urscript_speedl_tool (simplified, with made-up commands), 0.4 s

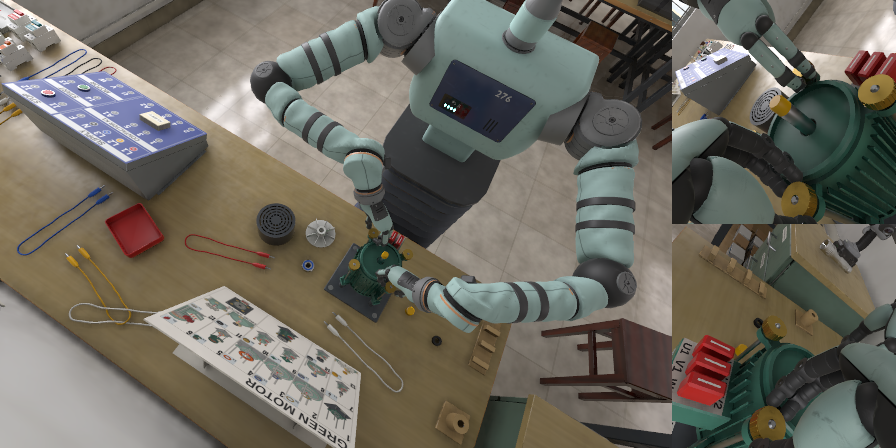R 196 685 324, 0 100 1, 54 1 -84, 24, tips 13 21 104, 20 58 105, 5 58 105. L 230 685 191, 0 100 0, 74 -1 -67, 23, tips 11 -21 104, 21 -57 105, 5 -57 105. Base. Camera 1659, 13 89 44, 99 -15 0

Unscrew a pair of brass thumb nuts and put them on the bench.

right: speedl(in_tool([0.001, -0.002, 0.000, 0.01, 0.00, 2.10]), a=5)
right: rq_move(177)
right: set_thumb([-0.001, -0.004, 0.000])
right: set_index([0.000, 0.000, 0.000])
right: set_middle([0.000, 0.000, 0.000])
left: speedl(in_tool([0.001, -0.001, 0.000, -0.01, -0.01, 2.09]), a=5)
left: rq_move(183)
left: set_thumb([0.000, 0.000, 0.000])
left: set_index([0.000, 0.000, 0.000])
left: set_middle([0.000, 0.000, 0.000])
set_base([0.000, 0.000, 0.000])
